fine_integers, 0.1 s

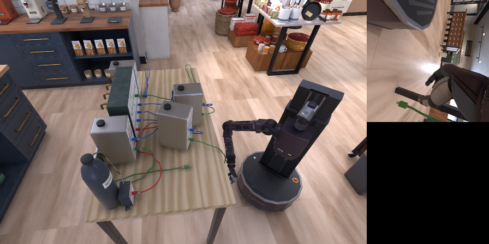R 336 -243 328, 77 -9 -63, 12 99 0, 15, tips 13 20 105, 13 59 105, 6 37 62, -8 34 56, -18 33 50. Base. Camera 1184 -33 1830, -55 -44 -71, -63 78 0
33638,-24316,32761,1334,22491,-596,1517,1298,2001,10463,1286,5905,10535,550,3651,6235,-810,3368,5583,-1761,3316,5009,0,0,0

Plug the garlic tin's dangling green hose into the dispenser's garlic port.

33691,-24340,30597,1333,22495,-597,1516,1286,1948,10500,1277,5881,10597,544,3660,6184,-814,3367,5609,-1742,3316,5022,6,10,0
